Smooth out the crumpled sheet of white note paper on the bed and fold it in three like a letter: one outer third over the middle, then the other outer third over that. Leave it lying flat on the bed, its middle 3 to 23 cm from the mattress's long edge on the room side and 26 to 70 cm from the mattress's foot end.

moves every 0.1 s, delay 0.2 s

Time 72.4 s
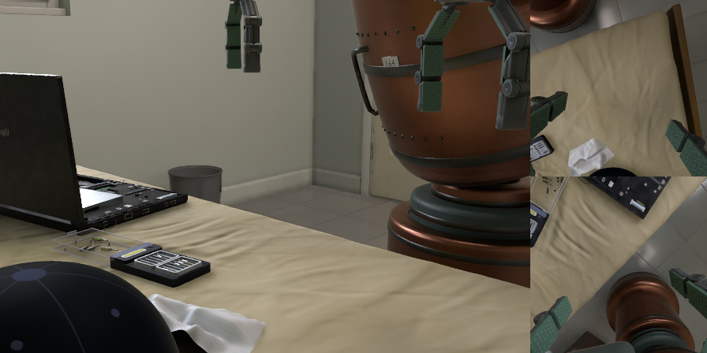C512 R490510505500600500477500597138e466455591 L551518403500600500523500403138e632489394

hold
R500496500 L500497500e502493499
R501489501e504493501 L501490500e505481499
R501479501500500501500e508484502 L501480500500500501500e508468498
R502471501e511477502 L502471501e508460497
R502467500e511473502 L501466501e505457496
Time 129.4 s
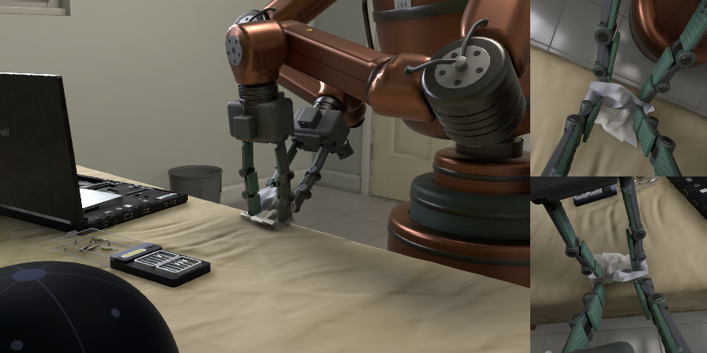C512 R508564505456569442420500560044e496496617 L501566495509599511580499440052e562513430

R506501508 L495473492506502496500e483470475
R504500505500500500490 L492475488509505493500e482467474
R502499502500500500490 L487485481513509489500e483471480
R501499502500500500490 L485495478515512487500
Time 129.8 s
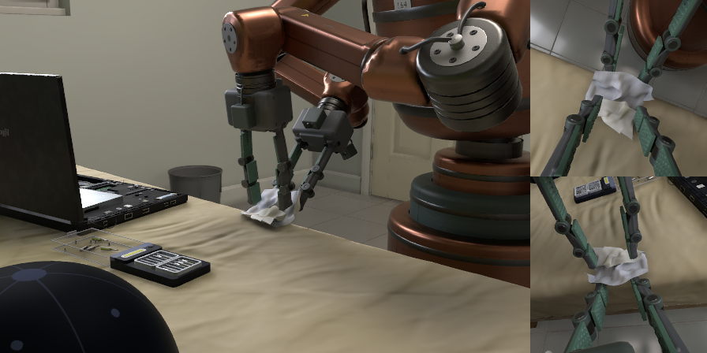C512 R510564507456568441420500560033e497497620 L500559494513598516578499438052e557505423

L488508483513509489500
L494518491508505493500
L500524499504501497500
L501523501502500499500
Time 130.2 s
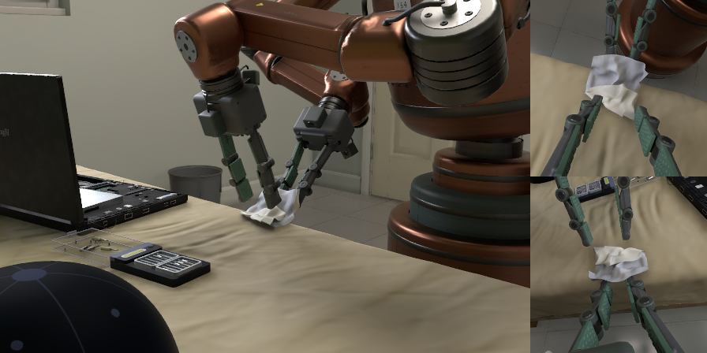C512 R511564508456568441420500560023e497497620 L496560488529591528571499430052e553500421

L501516501
L501507501500500500500
hold
hold
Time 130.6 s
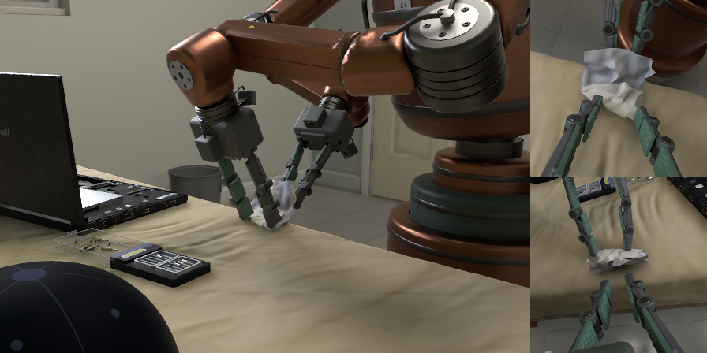C512 R511564508456568441420500560023e497497620 L496566488530591530571500430052e554502423

hold
R495498495501500499500
R490496491502500498500
R485495486504500497500e486486483
R485496486506500496500
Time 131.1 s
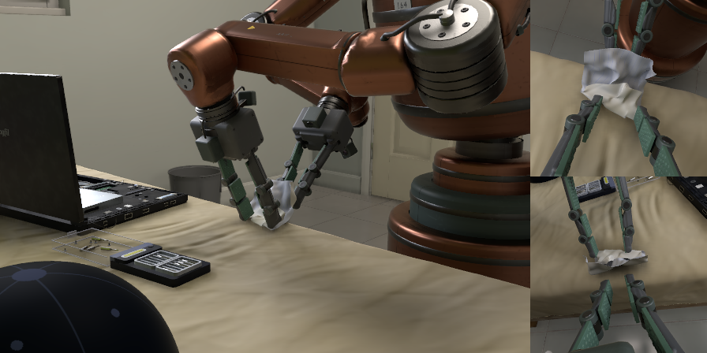C512 R509564507457569442420500560023e496496619 L496566488530591530571500430052e554502423

R486499486509500494500
R488502488511500492500
R490503490513500491500
R492503492513500491500 L499499499
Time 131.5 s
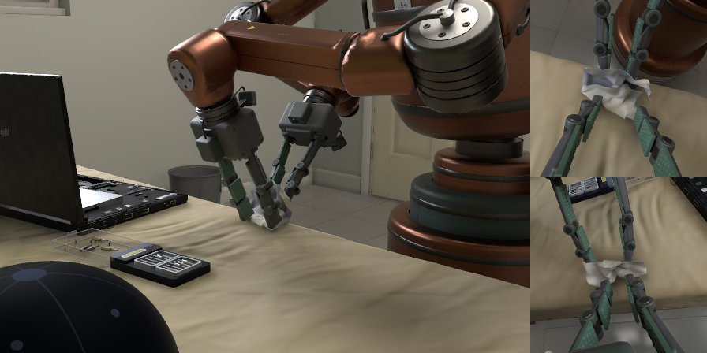C512 R504563502462577449420500560023e490490611 L496566488530591530571500430052e554502423

R495503495509500493500 L495494493497499503500
R497503497506500495500 L490487486494498506500
R497505497509500494500e491484480 L484479480492493507500
R497505495514500490500e487474467 L481474477492489507500
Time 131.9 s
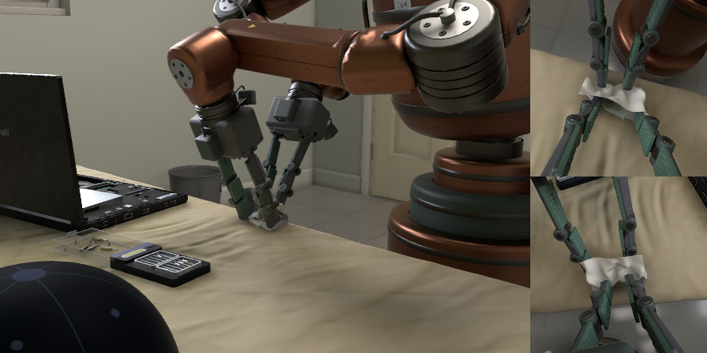C512 R502564500470586458420500560023e486483604 L495565486527592527572500430052e554501422

R495505494519500487500 L481477476494489505500
R496505495521501485500 L483482477496493504505
R497504496521500485500 L484486479497497502500
R498505496520500486511 L485489480497499502506
